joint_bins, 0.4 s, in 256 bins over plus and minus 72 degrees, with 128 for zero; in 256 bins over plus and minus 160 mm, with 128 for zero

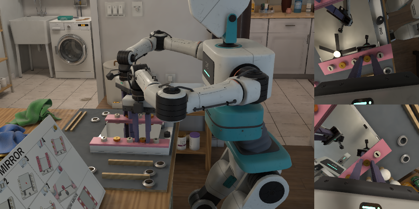R joints 99 39 -99 101 -83 86 -147, 459 -164 62, 0 0 -100, 49 -87 0, 32. L joints 90 30 -87 109 91 -93 151, 407 88 62, 0 0 -100, -95 31 0, 32. Torso joints 297. Base. Camera 430 1302 651, -6 -94 -35, -100 7 -2

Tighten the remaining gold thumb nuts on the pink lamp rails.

128 128 128 128 128 128 123 36 128 127 128 128 128 127 135 35 128 128 128 128
